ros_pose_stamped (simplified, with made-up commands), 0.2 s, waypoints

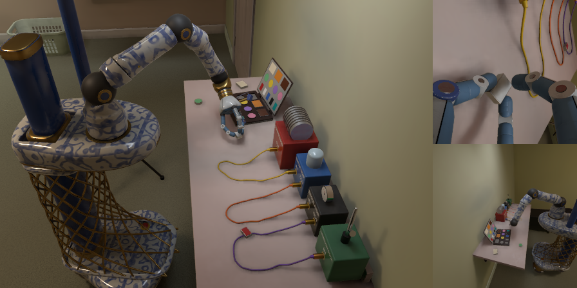R 517 174 53, 39 -71 -59, -59 -68 43, 23, tips 0 -19 146, 15 9 145, -18 11 146. Base. Camera 573 -1028 1002, -9 76 -65, 99 12 0
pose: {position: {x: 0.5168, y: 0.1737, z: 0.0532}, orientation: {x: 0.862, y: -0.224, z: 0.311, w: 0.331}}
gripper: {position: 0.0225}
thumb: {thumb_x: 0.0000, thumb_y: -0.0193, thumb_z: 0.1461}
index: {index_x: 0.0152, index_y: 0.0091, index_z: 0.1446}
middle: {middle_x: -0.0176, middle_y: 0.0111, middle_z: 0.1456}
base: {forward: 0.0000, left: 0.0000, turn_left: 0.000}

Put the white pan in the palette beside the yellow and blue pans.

pose: {position: {x: 0.5119, y: 0.2017, z: 0.0599}, orientation: {x: 0.882, y: -0.151, z: 0.320, w: 0.312}}
gripper: {position: 0.0080}
thumb: {thumb_x: 0.0000, thumb_y: -0.0167, thumb_z: 0.1447}
index: {index_x: 0.0146, index_y: 0.0086, index_z: 0.1444}
middle: {middle_x: -0.0156, middle_y: 0.0088, middle_z: 0.1444}
base: {forward: 0.0004, left: 0.0007, turn_left: 0.000}
